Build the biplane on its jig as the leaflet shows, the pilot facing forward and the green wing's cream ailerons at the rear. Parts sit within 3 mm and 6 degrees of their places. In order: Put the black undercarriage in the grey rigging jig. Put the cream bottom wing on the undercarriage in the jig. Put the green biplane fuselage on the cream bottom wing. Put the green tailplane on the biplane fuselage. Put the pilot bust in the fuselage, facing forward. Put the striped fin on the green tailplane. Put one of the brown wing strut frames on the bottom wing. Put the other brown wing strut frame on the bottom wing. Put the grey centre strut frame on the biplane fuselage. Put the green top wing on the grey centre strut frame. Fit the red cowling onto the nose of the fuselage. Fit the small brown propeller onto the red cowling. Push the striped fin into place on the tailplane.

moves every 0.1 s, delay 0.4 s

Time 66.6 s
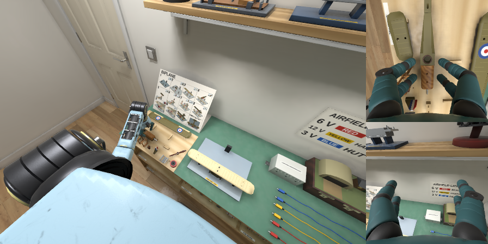C552 R618535271536529588592505461112t519434631i519566631m481566631r481434631e610584184 L441668362489599508559500580042t519529631i519471631m481471631r481529631e440617282 E533552

L499501499500500499500
hold
hold
hold
Lt500495500i500504500m500504500r500496500
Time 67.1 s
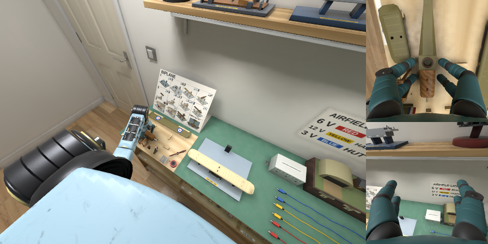C552 R618535271536529588592505461112t519434631i519566631m481566631r481434631e610584184 L441673362489599508559500580042t519529631i519471631m481471631r481529631e439617282 E533552

hold
Lt500495500i500504500m500504500r500496500
Lt500496500i500504500m500504500r500496500
Lt500496500i500504500m500504500r500496500
Li500504500m500504500r500496500
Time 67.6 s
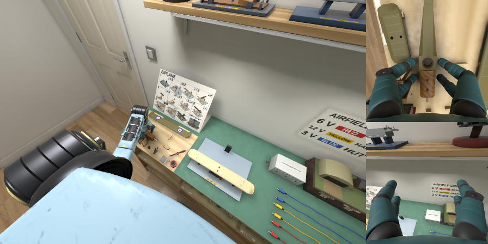C552 R618535271536529588592505461112t519434631i519566631m481566631r481434631e610584184 L441673362489599508559500581036t519525631i519473631m481474631r481527631e439617282 E533552

Lt500499500i500501500m500501500r500499500
Lt500494498i500509498m500509498r500492498
Lt500488496i500517494m500517494r500483494
Lt500485495i500522492m500522492r500478492
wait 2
Lm500521492
hold
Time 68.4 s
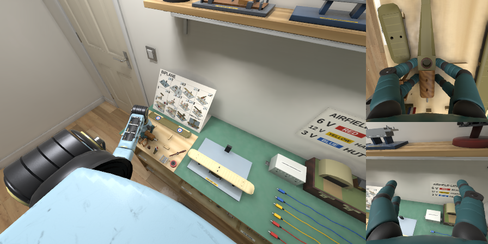C552 R618535271536529588592505461112t519434631i519566631m481566631r481434631e610584184 L441673362489599508559500580026t519520630i519478631m481479630r481521630e439617282 E533552

L500497499
L500494499
L499489499
L499486499
L499486500
L499488500
L499492500
hold
L500498499
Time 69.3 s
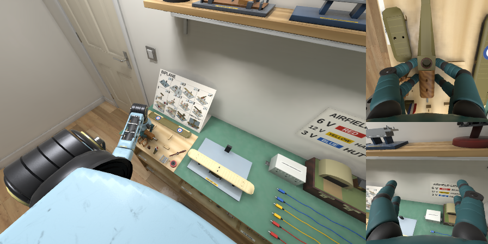C552 R618535271536529588592505461112t519434631i519566631m481566631r481434631e610584184 L441668362489599508559500580026t519520630i519478631m481479630r481521630e439617282 E533552

hold
hold
hold
L504493497500502500500
L510487493500504500500
L522485487500508500500
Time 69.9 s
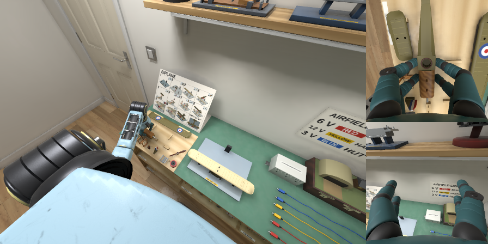C552 R618535271536529588592505461112t519434631i519566631m481566631r481434631e610584184 L441666362489599508559500580026t519520630i519478631m481479630r481521630e439616282 E533552

L534487481500512500500
L545489476500516500500e505504484
L553491472500519500500e505503484
L555492471500521500500e505503486
L555493471499522500500e506503488
L554493472499523500500e507502491
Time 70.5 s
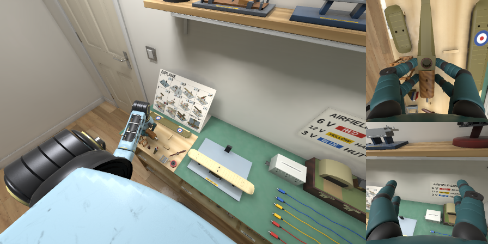C552 R618535271536529588592505461112t519434631i519566631m481566631r481434631e610584184 L450662358490599509567500574026t519520630i519478631m481479630r481521630e441618277 E533552

L552493472499523499500e507501494
L551493473499523499500
L550493473499523499500
L549493474500523500500
L548493474500523500500
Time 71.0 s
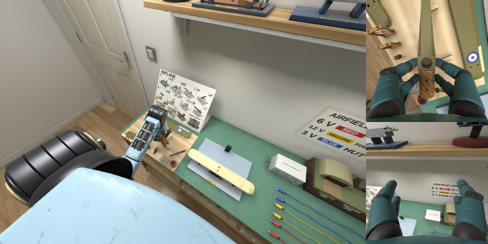C552 R618535271536529588592505461112t519434631i519566631m481566631r481434631e610584184 L473658346492599512587501549026t519520630i519478631m481479630r481521630e443619272 E533552

L548493475500523500500e511501505
L549493475499523499500e513501507
L548494475499523499500e515500508
L549493474499523499500e519500508
L549493474500523499500
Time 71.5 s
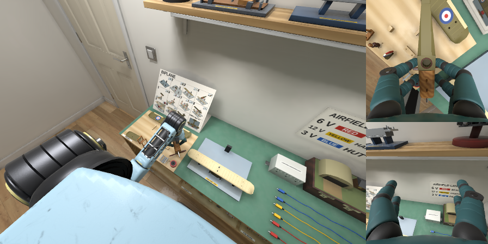C552 R618535271536529588592505461112t519434631i519566631m481566631r481434631e609584184 L495656335496599514599502517026t519520630i519478631m481479630r481521630e447619272 E533552

L551492473500522499500
L552492472500522500500
L554492472500522500500
L553492472500522499500
L551493474500520499500e532493508
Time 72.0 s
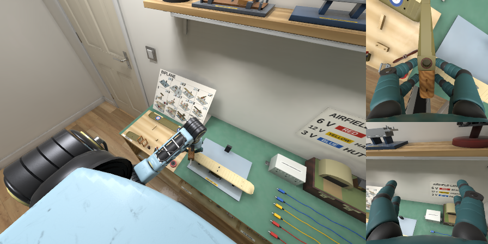C552 R618535271536529588592505461112t519434631i519566631m481566631r481434631e609584184 L516653324501599514598502483026t519520630i519478631m481479630r481521630e456619275 E533552

L545495476499517499500
L538498480499513499500
L527503485500509499500
L517508490500506499500
L508511495500504499500
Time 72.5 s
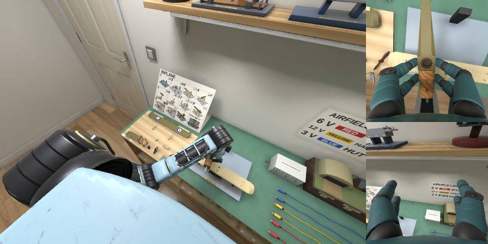C552 R617535271536529588592505461112t519434631i519566631m481566631r481434631e609584184 L539650312505599514588502453026t519520630i519478631m481479630r481521630e469617278 E533552

L502510498
L499508500
L498506500
L498504500
hold
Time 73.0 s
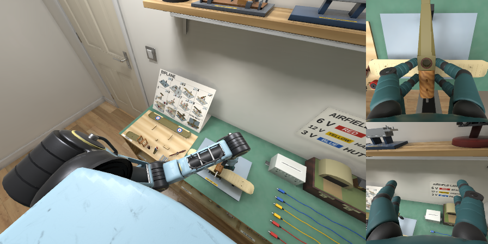C552 R617535271536529588592505461112t519434631i519566631m481566631r481434631e609584184 L549652307506599513582502443026t519520630i519478631m481479630r481521630e474615278 E533552

L499501500
L499501500
hold
hold
hold
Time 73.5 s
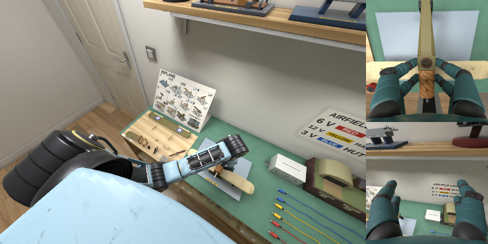C552 R617535271536529588592505461112t519434631i519566631m481566631r481434631e609584184 L549655307507599512582502442026t519520630i519478631m481479630r481521630e474616278 E533552

hold
hold
L498499499
hold
hold
L498499500
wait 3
L499500500
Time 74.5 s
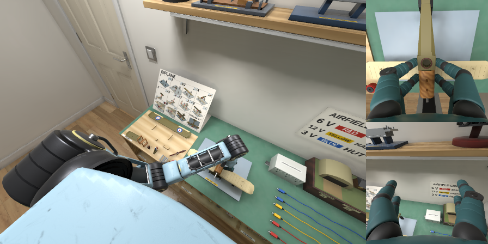C552 R617535271536529588592505461112t519434631i519566631m481566631r481434631e609584184 L549655307507599512582502442026t519520630i519478631m481479630r481521630e474616277 E533552

L498501500
L498503500t500488496i500522492r500480493
L498503500
L498504500
L498504500
L499505500
L499505500
L499504500
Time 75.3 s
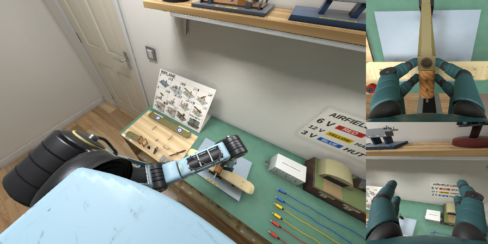C552 R617535271536529588592505461112t519434631i519566631m481566631r481434631e609584184 L549656307507599512582502442026t519520630i519478630m481479630r481521630e473616277 E533552

L499504500
hold
L498501499
hold
hold
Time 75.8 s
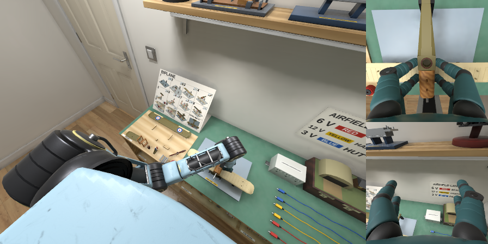C552 R617535271536529588592505461112t519434631i519566631m481566631r481434631e609584184 L549658307507599512582502442026t519520630i519478630m481479630r481521630e473616277 E533552

hold
Lt500491497i500517494m500517494r500485495
Lt500497499i500506498m500506498r500495498
Lt500501500i500499500m500499500r500501500
Lt500503500i500497500m500497500r500503500
Lt500505500i500495500m500495500r500505500
L499500500t500506500i500494500m500494500r500506500
Li500496500
Lm500498500
hold
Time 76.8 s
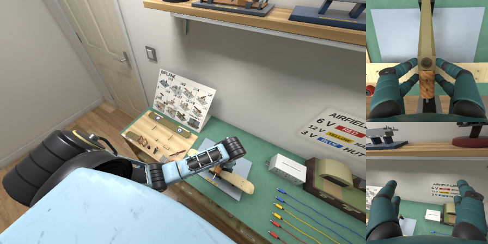C552 R617535271536529588592505461112t519434631i519566631m481566631r481434631e609584184 L549659307507599512582502442032t519523631i519475631m481476631r481524630e473616277 E533552

hold
Lr500500501
L499497500
L499493500
L499488500
L498485500
L498486499
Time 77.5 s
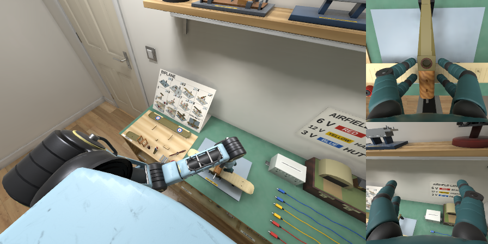C552 R617535271536529588592505461112t519434631i519566631m481566631r481434631e609584184 L549659307507599512582502442041t519528631i519471631m481472631r481529631e473616277 E533552

L498488499
L499492500
L499495500
hold
hold
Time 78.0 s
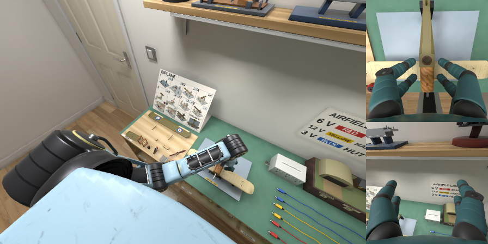C552 R617535271536529588592505461112t519434631i519566631m481566631r481434631e609584184 L549653307507599512582501442041t519528631i519471631m481472631r481529631e473616277 E533552

hold
L494491501501498498500t500505501i500495501m500495501r500505500e496501503
L488484503503495497500
L476481508506492496500t500504500i500496500m500496500
L464485512509489495500
L453491516512486494500
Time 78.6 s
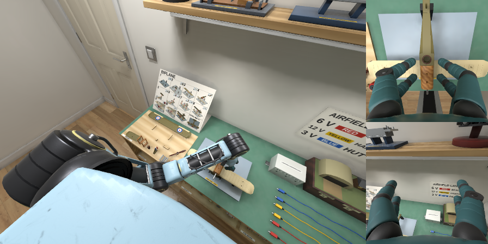C552 R617535271536529588592505461112t519434631i519566631m481566631r481434631e609584184 L549652307507599513582501443043t519530631i519470631m481471631r481530631e473616278 E533552

L446497519514484493500
L442502521515482494500e443504489
L441505522514481495500e443500488
L440506522512479497500e448496488
L438506523510478498500
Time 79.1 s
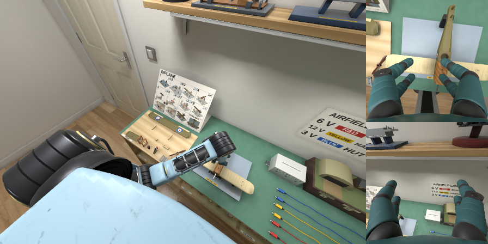C552 R617535271536529589592505461112t519434631i519566631m481566631r481434631e609584184 L534646313512595527590500457051t519533631i519466631m481467631r481534631e459619275 E533552

L437505523508477499500
L437506524506477500500
L437506524503476501500
L438506524501475501500e485495480
L438506524500475501500e491496480
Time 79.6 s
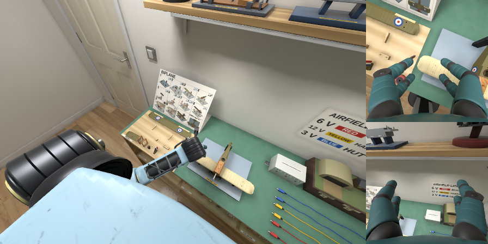C552 R618535271536529589592505461112t519434631i519566631m481566631r481434631e609584184 L509648323507589546599500487051t519534631i519466631m481467631r481534631e437618269 E533552

L439505524499475501500e496497483
L439505524498475500500e505500482
L438505524498475500500e508502487
L438506523496476499500e507502494
L438506523495476498500e504502504
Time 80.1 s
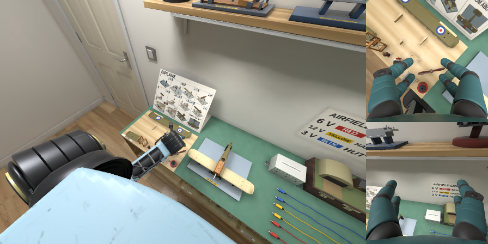C552 R618535271536529588592505461112t519434631i519566631m481566631r481434631e609584184 L482651334490588546598500522051t519534631i519466631m481467631r481534631e429615261 E533552

L439505524494477496500e503502512
L439505524493477495500e503503518
L441505523491479493500e502502523
L443505522490480492500e501501528
L445507521489481490500e499499531
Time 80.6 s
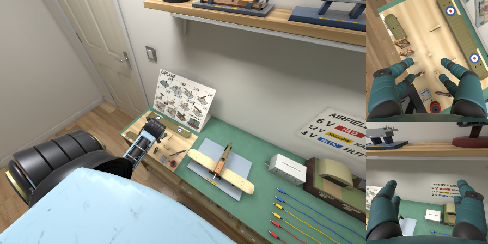C552 R618535271536529588592505461112t519434631i519566631m481566631r481434631e609584184 L456653344478591535584499554051t519534631i519466631m481467631r481534631e431616259 E533552

L447510520489482488500e497498534
L452515519490484487500
L458519516491486487500
L467524512493488488500
L476527508494490490500
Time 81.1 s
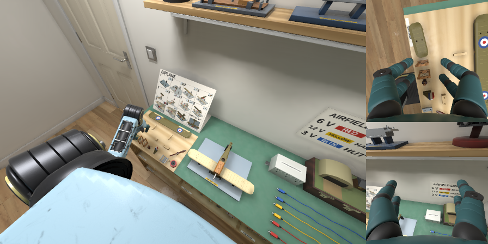C552 R618535271536529589592505461112t519434631i519566631m481566631r481434631e610584184 L432656353483598514564500577051t519534631i519466631m481467631r481534631e432616271 E533552

L486527504497492493500
L493523502498495496500
L498517500
L499512499500499500500
L500508499
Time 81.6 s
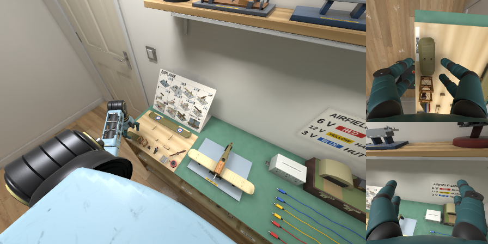C552 R618535271536529588592505461112t519434631i519566631m481566631r481434631e610584184 L419666358500600500550500587051t519534631i519466631m481467631r481534631e431614283 E533552

L500506499
hold
hold
hold
hold
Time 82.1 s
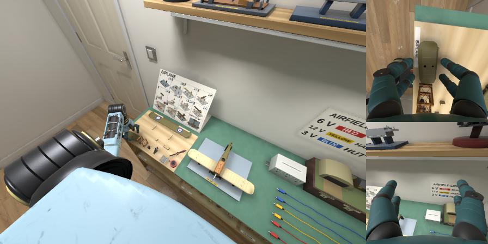C552 R618535271536529588592505461112t519434631i519566631m481566631r481434631e610584184 L419672359501600500547500588051t519534631i519466631m481467631r481534631e432614284 E533552

hold
hold
L500499499
hold
hold
L500500499
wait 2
L500505499
L500510499
L500513499
L500511499
L500507499
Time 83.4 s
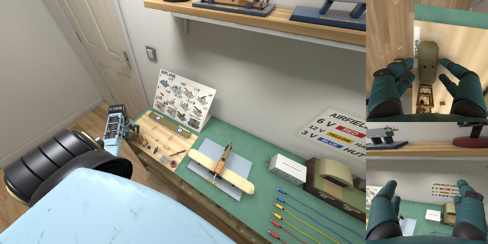C552 R618535271536529588592505461112t519434631i519566631m481566631r481434631e610584184 L419673359501600500547500588051t519534631i519466631m481467631r481534631e432614284 E533552

hold
hold
hold
Lm500499500
hold
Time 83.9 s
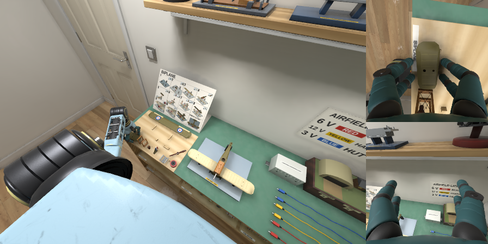C552 R618535271536529588592505461112t519434631i519566631m481566631r481434631e610584184 L419677359501600500547500588051t519533631i519466631m481467631r481533631e433614284 E533552

Lt500495500i500505500m500505500r500495500
hold
Lt500495500i500505500
Lt500495500i500500501m500505500r500495500
Lt500496500m500505500r500495500
Lr500495500
Lt500499500i500504499m500502500r500497499
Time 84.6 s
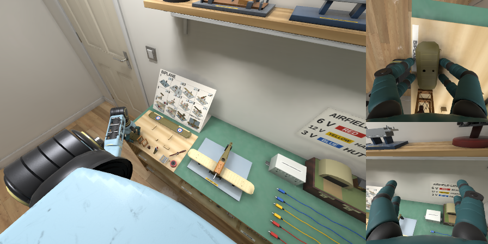C552 R618535271536529588592505461112t519434631i519566631m481566631r481434631e610584184 L419677359501600500547500588045t519530631i519469631m481469631r481532631e433614284 E533552

Lt500496499i500509498m500508498r500492498
Lt500495499i500510498m500509498r500492498
hold
hold
L500499500
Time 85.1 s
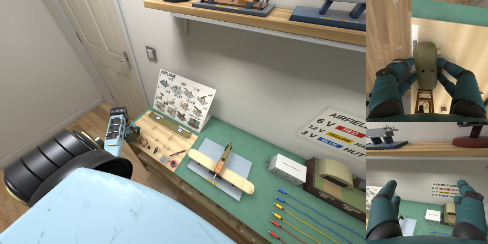C552 R618535271536529588592505461112t519434631i519566631m481566631r481434631e610584184 L419677359501600500547500588042t519527631i519469632m481472631r481529631e433614284 E533552

L499498500
L499495499
L499492499
L500491499
L500492499
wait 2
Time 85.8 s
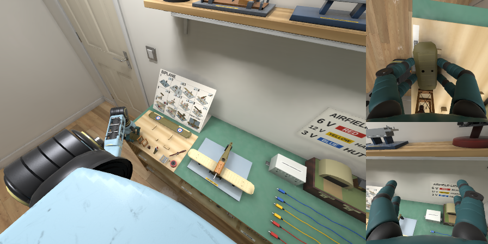C552 R618535271536529588592505461112t519434631i519566631m481566631r481434631e610584184 L419676359501600500547500588039t519525631i519470631m481473631r481528631e433614283 E533552

hold
L500490499501503501500e495498498
L500481499501506502500e493498495
L500471499503510504500e490499492
L501466498504514506500e490499490
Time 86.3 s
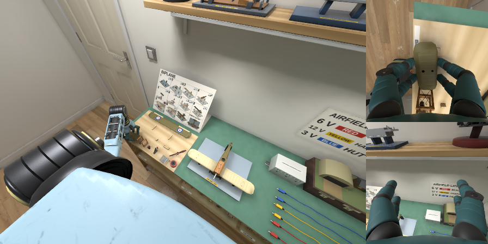C552 R618535271536529588592505461112t519434631i519566631m481566631r481434631e610584184 L419674359501600500547500588039t519525631i519470631m481473631r481528631e433614283 E533552

L504461498506517508500e489499487
L508459497507519509500
L514461496507520509500
L520464494507521508500
L526469493508521507500
